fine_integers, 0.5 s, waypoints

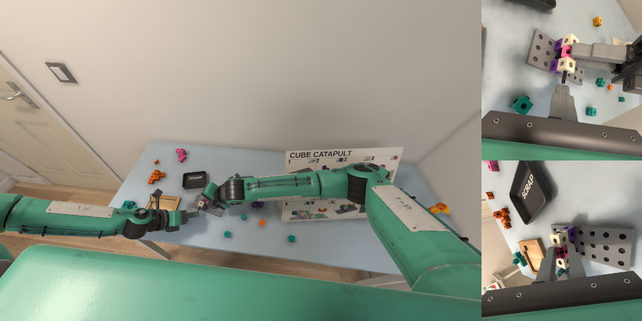R 447 191 833, 17 64 -75, -16 -73 -66, 19. L 385 219 822, 47 -61 -64, -16 -77 62, 0. Base. Head 6 50. Camera 131 11 1486, 64 7 -77, 11 -99 0
44704,19077,83304,-24072,2779,-1330,1900,38520,21864,82221,23600,216,6662,0,0,0,0,1099,8729

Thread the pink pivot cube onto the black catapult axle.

44722,19094,83272,-24080,2771,-1346,8,39918,21589,82223,23608,207,6671,46,-2,-2,-2,1101,8729
